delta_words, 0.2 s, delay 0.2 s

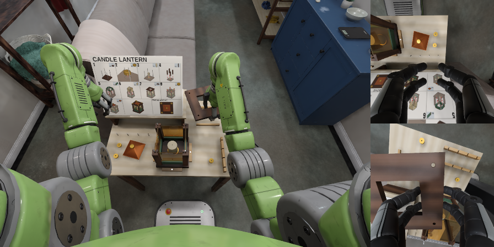R 120 602 409, 0 100 1, 29 1 -96, 39, tips 19 -27 146, 18 27 146, -18 27 146, -18 -28 146. L -349 562 390, 0 100 0, -100 0 5, 21, tips 18 19 147, 18 -18 146, -18 -19 147, -18 19 147. Base. Camera 1659, 0 87 50, 100 0 0

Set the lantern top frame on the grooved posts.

R left 89 down 11 near 53 ccw 41 close 15t500524491i500466486m500467487r500534486 L left 1 near 1 tipaway 0 open 1t500500499i500500500m500500500r500500501 B500500500
